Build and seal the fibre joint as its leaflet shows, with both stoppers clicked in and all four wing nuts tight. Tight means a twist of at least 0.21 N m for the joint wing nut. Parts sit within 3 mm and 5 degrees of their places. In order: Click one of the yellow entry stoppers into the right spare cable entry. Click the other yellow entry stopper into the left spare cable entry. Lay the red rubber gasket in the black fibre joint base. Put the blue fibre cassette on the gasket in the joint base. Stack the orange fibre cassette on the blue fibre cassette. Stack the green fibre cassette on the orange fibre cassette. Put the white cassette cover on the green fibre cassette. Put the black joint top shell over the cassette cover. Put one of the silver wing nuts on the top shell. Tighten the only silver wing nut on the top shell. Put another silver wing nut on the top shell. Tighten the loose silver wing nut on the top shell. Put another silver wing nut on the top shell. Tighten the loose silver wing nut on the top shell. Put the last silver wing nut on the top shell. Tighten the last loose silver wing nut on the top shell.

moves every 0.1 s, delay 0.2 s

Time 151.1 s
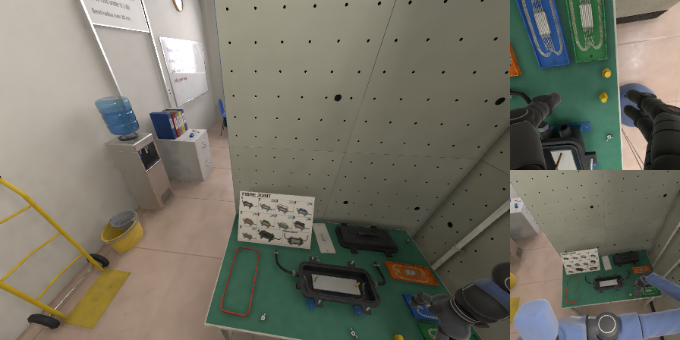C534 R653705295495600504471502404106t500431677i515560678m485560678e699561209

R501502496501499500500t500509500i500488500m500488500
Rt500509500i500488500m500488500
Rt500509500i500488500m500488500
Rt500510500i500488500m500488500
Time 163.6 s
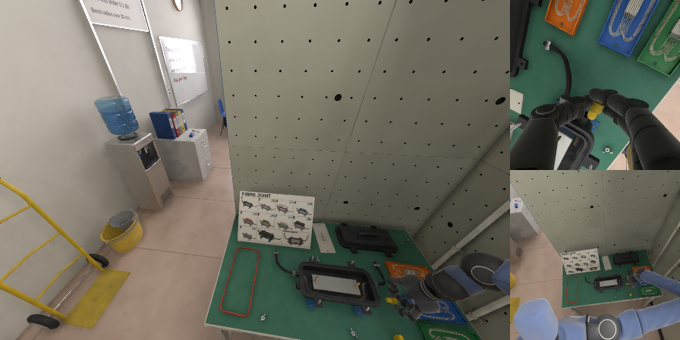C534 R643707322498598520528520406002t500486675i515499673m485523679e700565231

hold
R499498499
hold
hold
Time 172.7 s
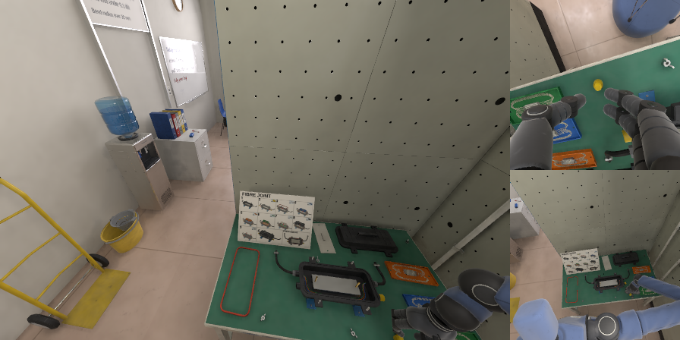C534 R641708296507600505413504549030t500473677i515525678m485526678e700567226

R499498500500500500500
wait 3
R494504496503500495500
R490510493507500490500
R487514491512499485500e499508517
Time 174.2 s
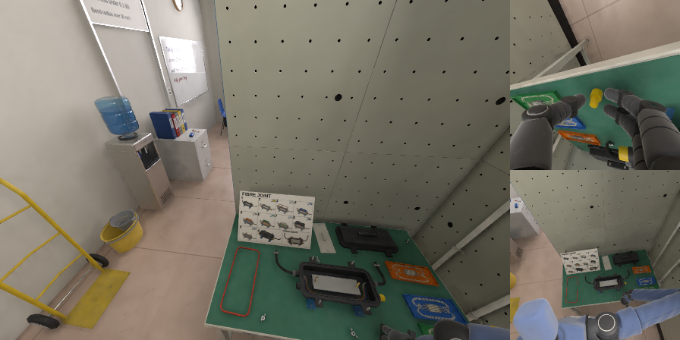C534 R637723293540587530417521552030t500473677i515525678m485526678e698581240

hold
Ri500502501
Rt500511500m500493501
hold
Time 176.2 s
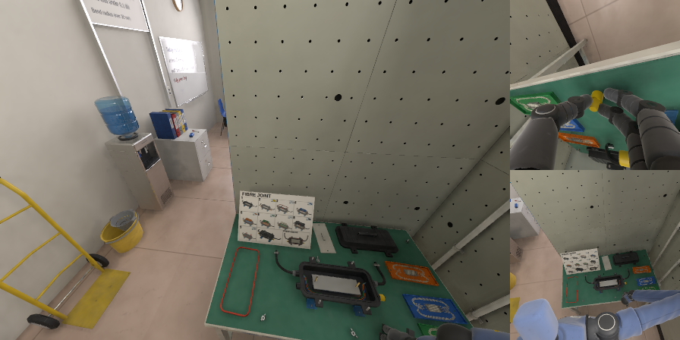C534 R637723294534590527416517551014t500484677i515525678m485515678e699577237

R507494504482501522500t500501499m500498499
R506495504482501523500t500502499m500497499
R507497505482501524500t500502498m500496498
R507498506481500524500t500503498m500495498
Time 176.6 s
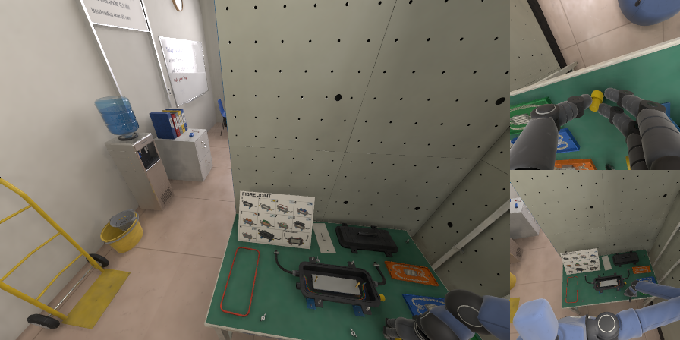C534 R639722295507600506413503549015t500483677i515526678m485516679e700571232

R507500506481500525500
R506501506481500525500
R506503505482500524500
R505503506483501521500e491515550
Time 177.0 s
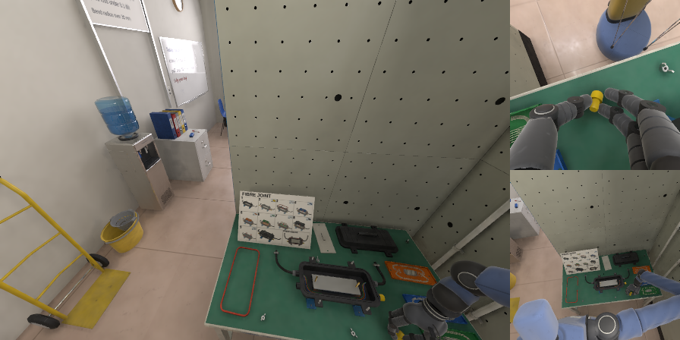C534 R642722296472594479415486550014t500484676i515526678m485515678e699573241

R503503504486501517500e490515547
R502502504490500513500e490514537
R500501500495500507500e494512521
hold
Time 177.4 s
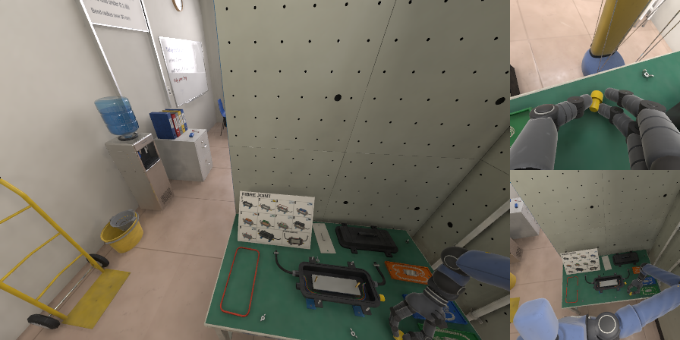C534 R643723298448576461421474555014t500484676i515526678m485515678e695579257

hold
hold
Rt500500501m500499500
Rt500500501m500499500
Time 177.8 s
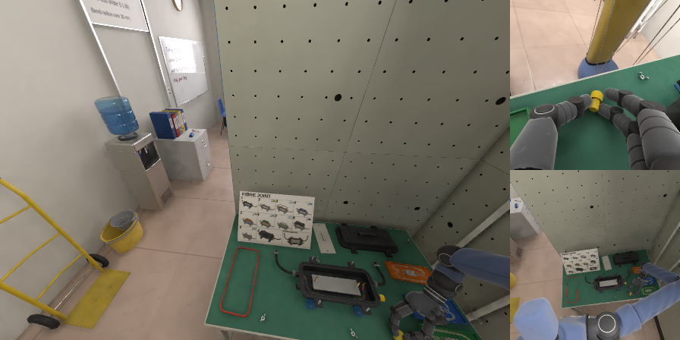C534 R643724298445572459422472556014t500484676i515526678m485515678e695580259

Rt500499500i500501500m500501500
Rt500498499i500503500m500502500
Rt500497499i500504500m500503500
Rt500496500i500505500m500504500
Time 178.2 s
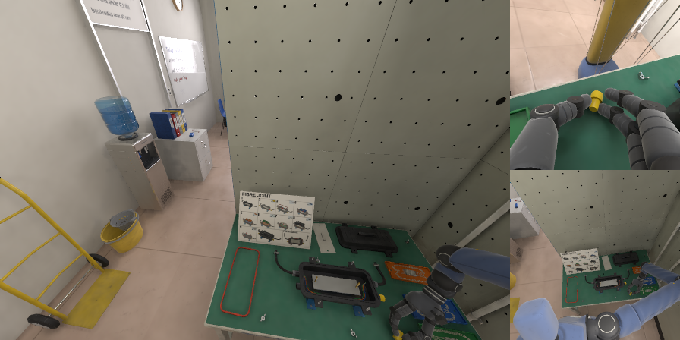C534 R643724298445572459422472556016t500482677i515526678m485516678e695580259

Rt500490501i500507500m500511500
Ri500503500
Rt500493500i500499500
Ri500495500
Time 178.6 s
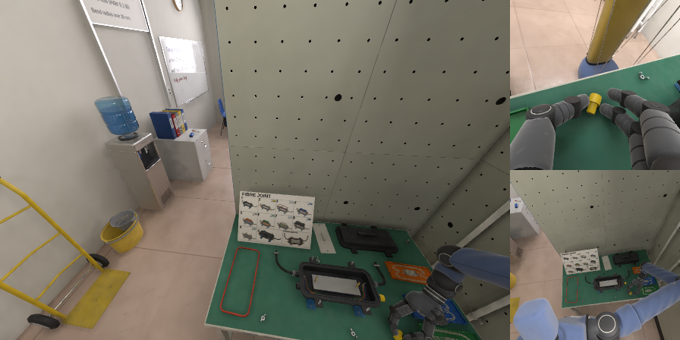C534 R643724298445572459422472556033t500473677i515533678m485525678e695580259

Ri500496500
hold
hold
hold
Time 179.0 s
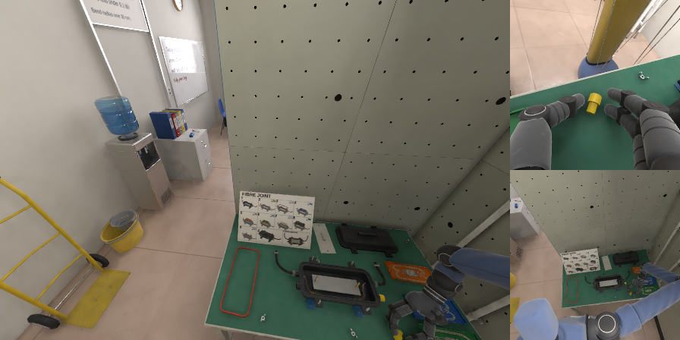C534 R643724298445572459422472556036t500470676i515529678m485528679e695580259

R498498498503500495500
R496498496507500489500
R494497494512501482500
R492496494515502477500
R491496494517503475500
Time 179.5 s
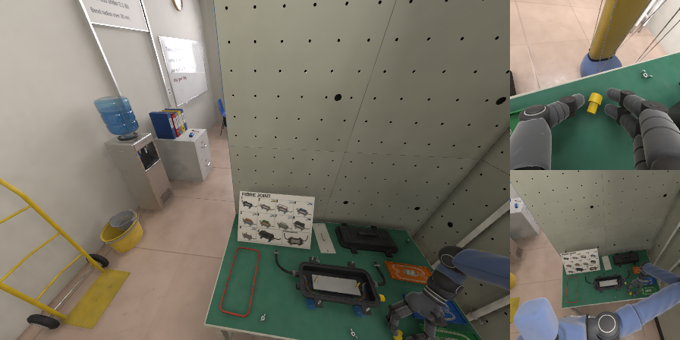C534 R642724297453580464419477554036t500470676i515529678m485528679e697576249

R491497494518503475500
R492499495517502478500
R492500496515502481500
R494504496510502487500
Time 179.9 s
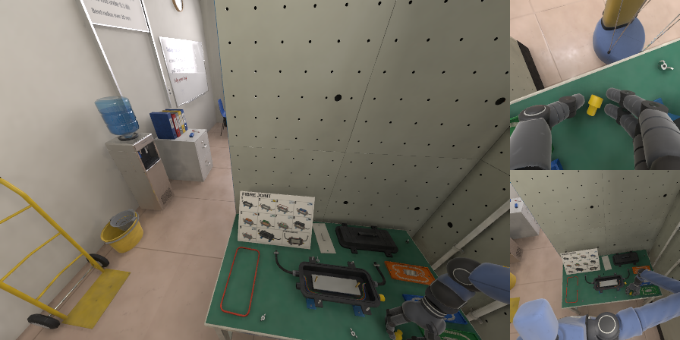C534 R640723296484598487416493554036t500470676i515529678m485528679e699572236

R497507497505501493500
R499505499
R499501499501500499500
hold
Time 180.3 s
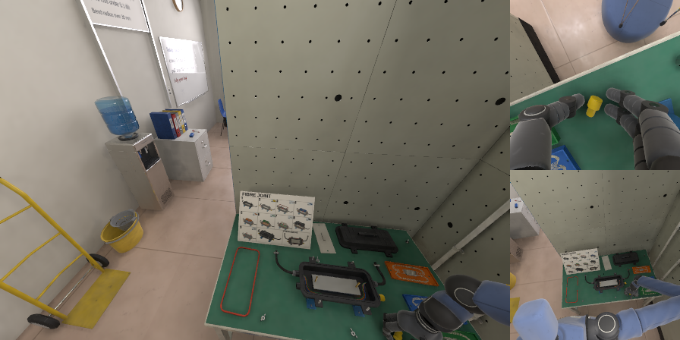C534 R639726296500600499417500555036t500470676i515529678m485528679e699573235

hold
Rt500503501i500496500m500496500
Rt500505501i500494500m500494500
Rt500505500m500494500
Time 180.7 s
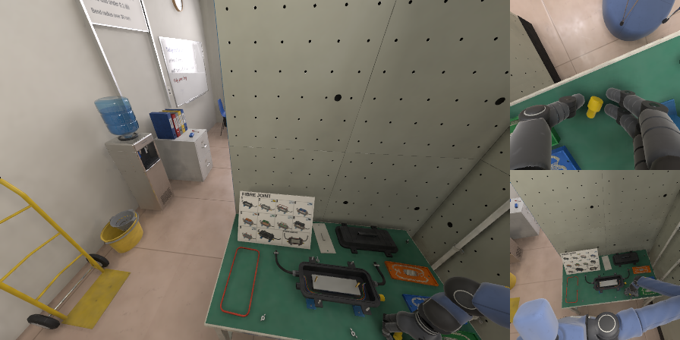C534 R639726295500600500417500555035t500470676i515528678m485528679e699573235

Rt500506500i500494500m500494500
Rt500506500i500494500m500494500
Rt500506500i500494500m500494500
Rt500503500i500494500m500497500
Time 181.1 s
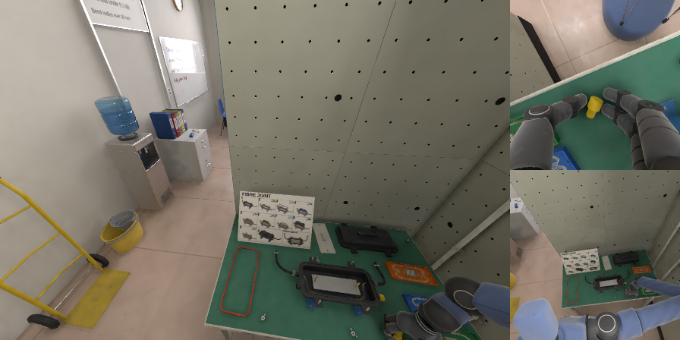C534 R639726295500600500417500555022t500477677i515521678m485521679e699573235

Rt500501499i500494500m500499499
Rt500500499i500494500
Ri500494500
Ri500494500
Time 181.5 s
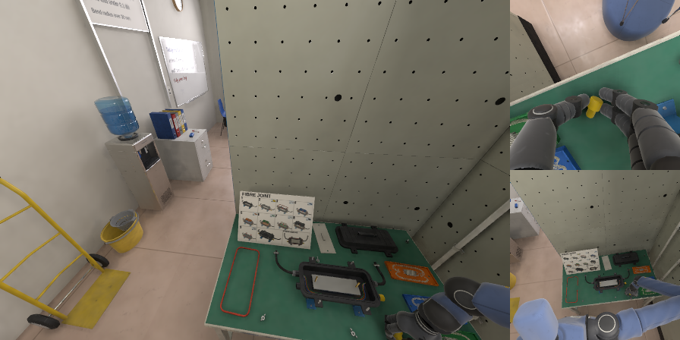C534 R639726296500600500417500555016t500479677i515514678m485520679e699573235

Rt500504499i500498499m500497499
Rt500511496i500494496m500491497
Rt500518493i500490494m500486495
Rt500518492i500489494m500483493
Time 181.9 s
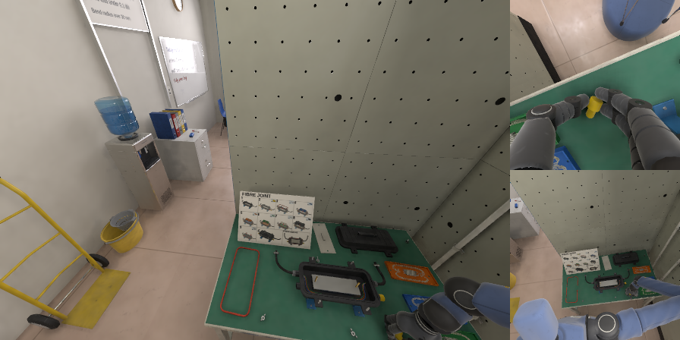C534 R639726295500600500417500555012t500480677i515509678m485520678e699573235

Rt500516493i500492497m500481493
Ri500496499m500479492
Ri500499500
hold
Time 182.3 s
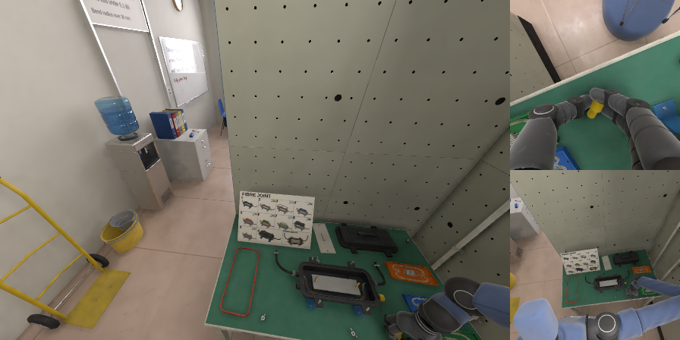C534 R639726295500600500417500555003t500484675i515499673m485521679e699573235

R499497499
R499488499
R498477500
R494463502501502500500
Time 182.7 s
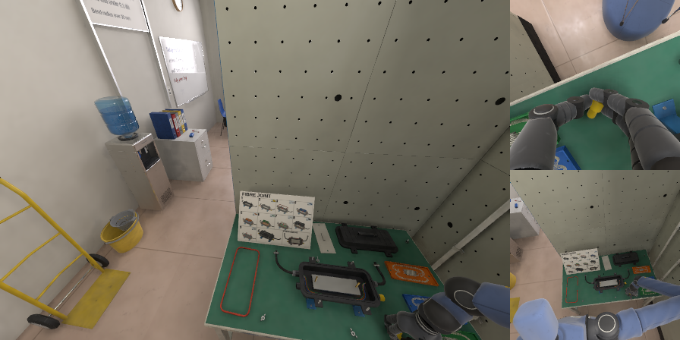C534 R639723295500600500417500555004t500484675i515499673m485521679e699573234

R488453506501505499500
R477450511502507499500
R467454515502507499500
R459461517502508499500t500514494m500478491e499497531
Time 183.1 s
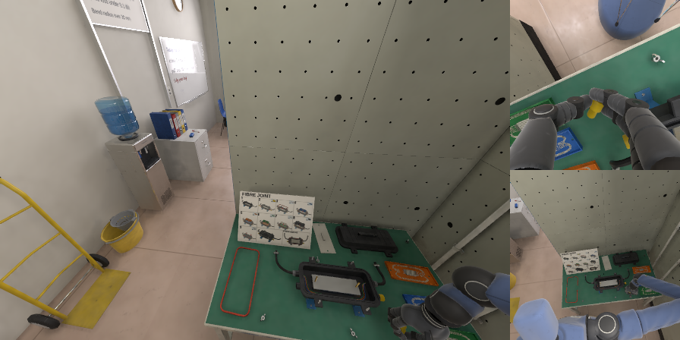C534 R634707298501600502420499560003t500484675i515499673m485521679e700568230

R453466519502509499500e497500545
R447469522502510499500
R445475521502510499500
R446483519503509499500
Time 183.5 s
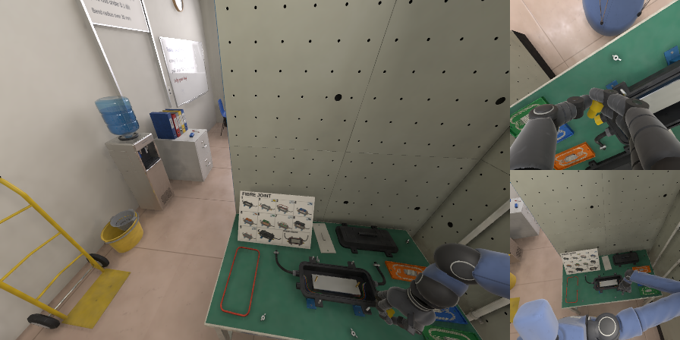C534 R616692306502600506428497570004t500484675i515499673m485521679e698568247

R447486519503509500500e480506569
R448489518503509500500e476504571
R450492517503508500500e471507568
R451494516502508500500e468515563
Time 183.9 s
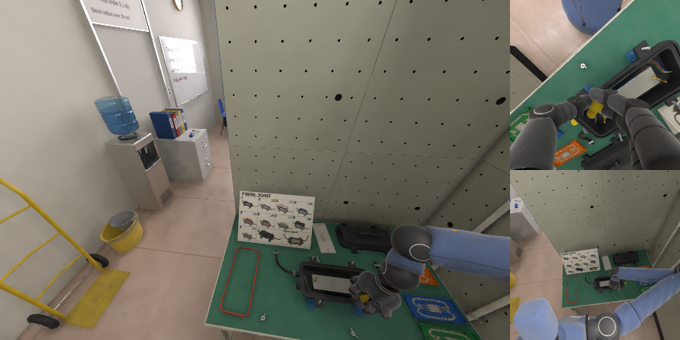C534 R592686315504599510440494580004t500484675i515499673m485521679e690571279

R451496515502508500500e464514562
R451499515503508500500
R451501515503508500500
R452503515503508500500e453506556
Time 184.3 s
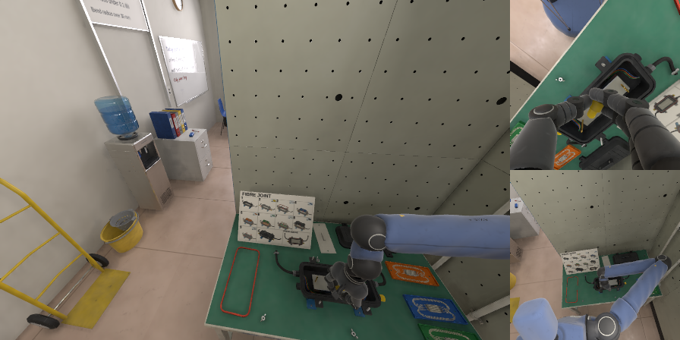C534 R575685321505599513449491585004t500484675i515499673m485521679e673577308

R452506515504508500500e448502555
R452510514504507500500e447503550
R452515513503507500500m500477490e446508544
R453522514503508501500e448515535
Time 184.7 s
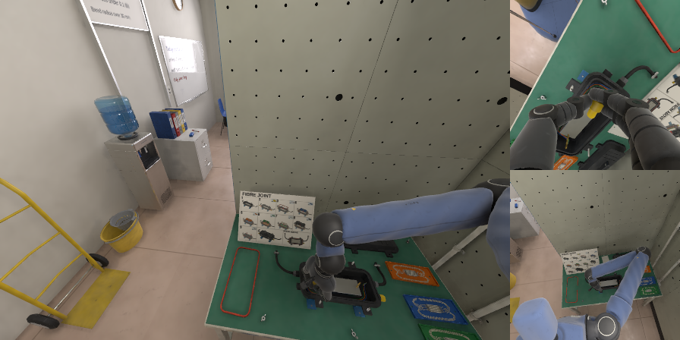C534 R555688327506598517459487590004t500484675i515499673m485521679e649579333

R458531512503507501500e458530522
R470539507503506501500e476542506
R483539503502504501500e490538496
R494531501502502501500e497518496
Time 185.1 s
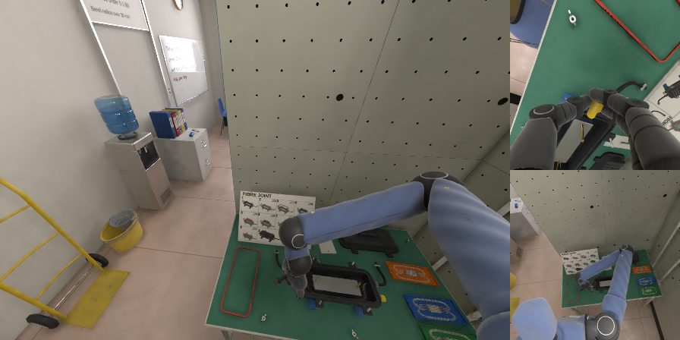C534 R539701332508598519469484594003t500484675i515499673m485521678e630590345

R500520502e500500499
R501509501
R500501499500500500500
hold
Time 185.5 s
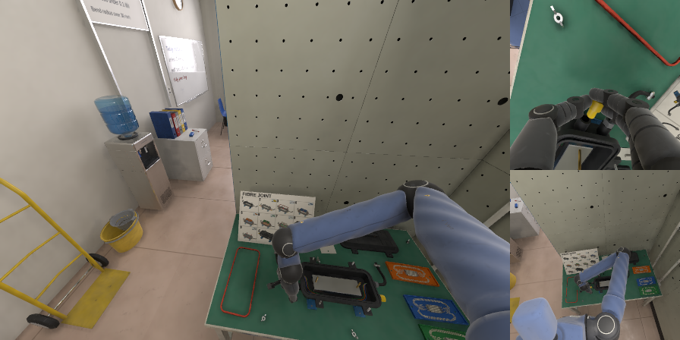C534 R537711333508598521471482594003t500484675i515499673m485521678e626593345

Rt500513495
hold
hold
Ri500500501m500477490
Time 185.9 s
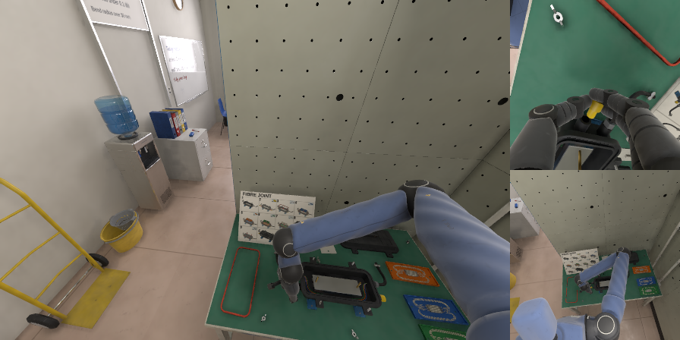C534 R537711333508598520471483594004t500484675i515499673m485520678e627593345

hold
hold
R499499499500500501500
R501500498500501502500e515499492
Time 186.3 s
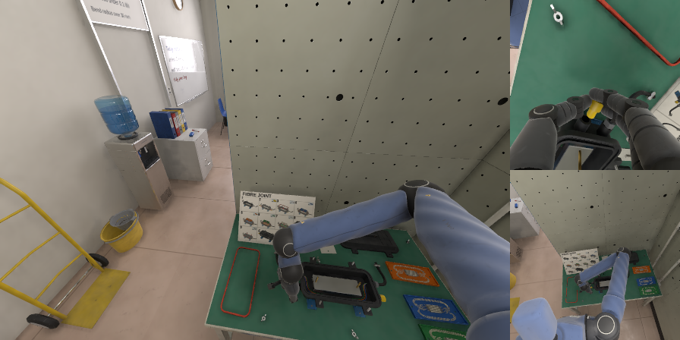C534 R537711333508598520471483594004t500483675i515499674m485520678e627593345

R504501497500502504500e522497487
R505501497501502504500e524496487
R504500498501501503500e518493491
R502499499e510490497
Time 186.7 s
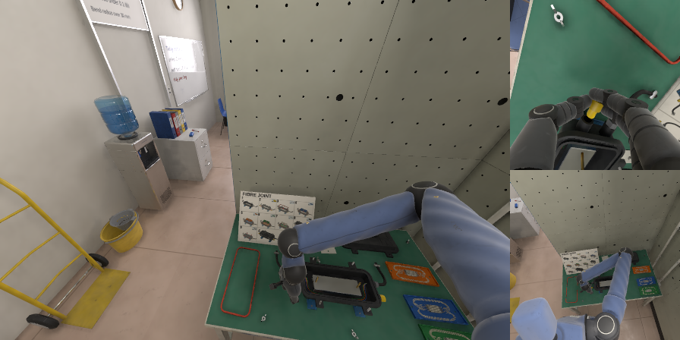C534 R539712333504598521474481595004t500483675i515499674m485520678e632592342

R502498499e508492497
R503499498e508497495
R504499498e510498494
R505499498
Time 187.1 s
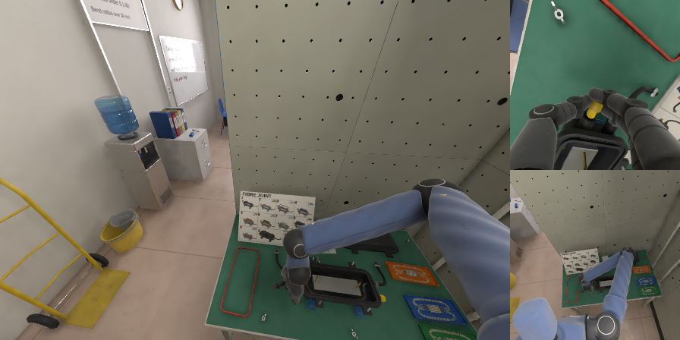C534 R541712332503598521474481595004t500483675i515499674m485520678e634589342

R506499498
R505499498
R504499498
R504499499
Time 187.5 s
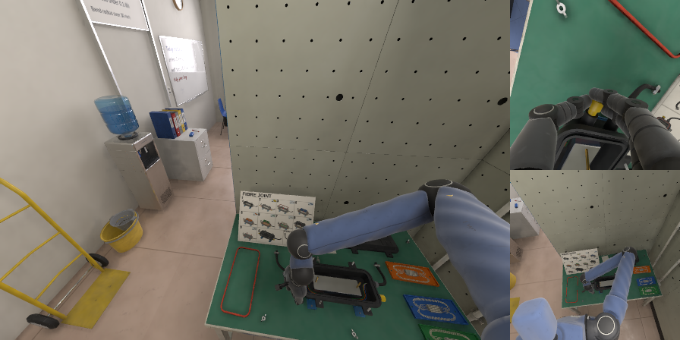C534 R543712332503598521474480595004t500483675i515499674m485520678e637589340

hold
hold
hold
R504499498
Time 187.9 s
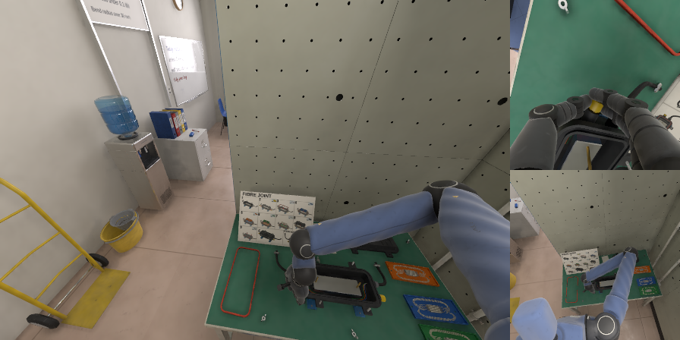C534 R544712332503598521474480595004t500483675i515499674m485520678e639589339

R508499498
R510500498
R512500498t500516493i500497498m500482494
R511500498
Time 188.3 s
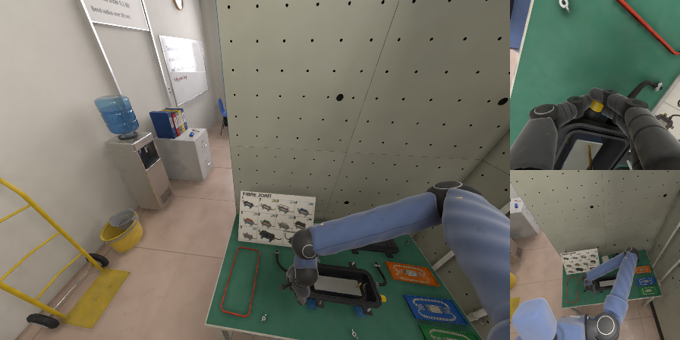C534 R546711332502598521474480595004t500484675i515500674m485521678e642589337

hold
R506500500
R503500501
R500500501
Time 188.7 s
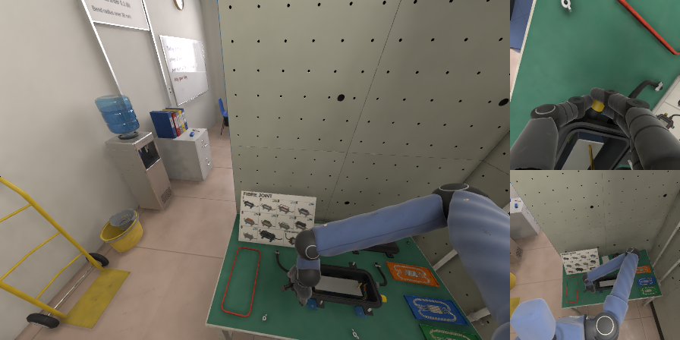C534 R547711331502598521474480594003t500486675i515501674m485523679e644589336

R497500502
hold
R498500501
hold
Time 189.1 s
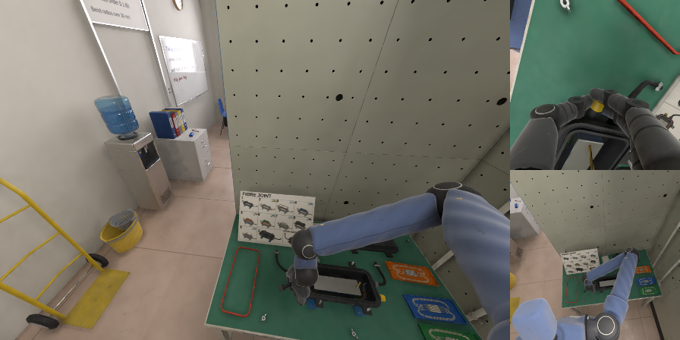C534 R545712332502598521474480595003t500485675i515500674m485522679e640589338

hold
R498499499
hold
hold
